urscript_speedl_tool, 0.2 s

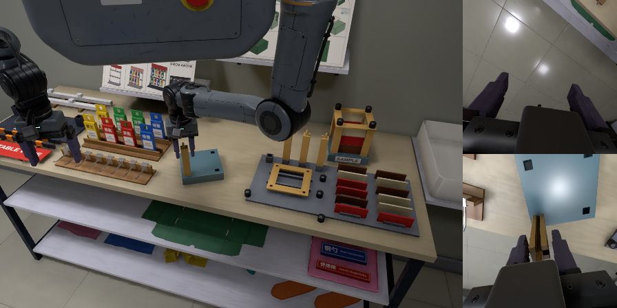R -158 645 848, 1 100 -1, 98 0 20, 37. L -446 505 645, 0 100 0, 99 0 12, 94. Base. Camera 1555, -1 61 79, 100 1 0

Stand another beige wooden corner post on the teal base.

speedl(in_tool([0.000, 0.000, -0.032, 0.00, 0.00, 0.00]), a=5) # right
rq_move(154) # right
speedl(in_tool([0.000, 0.000, 0.000, 0.00, 0.00, 0.00]), a=5) # left
rq_move(0) # left
set_base([0.000, 0.000, 0.00])
